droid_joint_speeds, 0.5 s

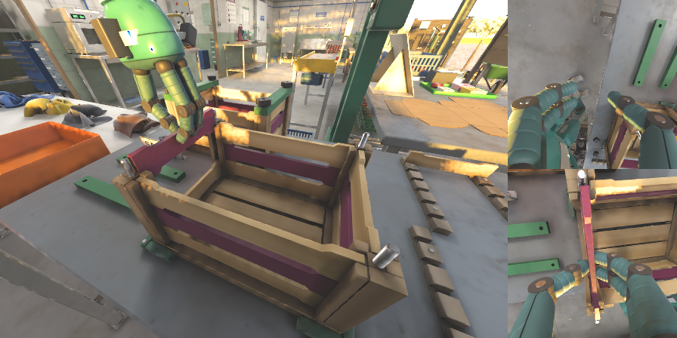R joints 99 13 -75 69 -93 94 16, 452 85 177, -2 -11 -99, -50 -86 11, 1, tips 0 -10 144, 12 8 146, -12 9 146. L joints 101 106 -87 138 -78 78 31, 299 329 252, 0 0 -100, 93 -36 0, 39, tips 0 29 145, 12 -27 146, -12 -28 147. Torso joints 471. Base. Head -5 38. Camera 194 -8 294, 78 -7 -62, -9 -100 0

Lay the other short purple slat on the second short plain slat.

[-0.18, -0.09, -0.11, -0.14, -0.10, -0.18, -0.11, 1.00, 0.000, -0.028, 0.022, 0.000, 0.023, 0.014, 0.000, 0.020, 0.013, 0.00, 0.00, 0.00, 0.00, 0.00, 0.00, 0.00, 0.69, 0.000, 0.000, 0.000, 0.000, 0.000, 0.000, 0.000, 0.000, 0.000, 0.000, 0.000, 0.000, 0.000, 0.00, 0.00]
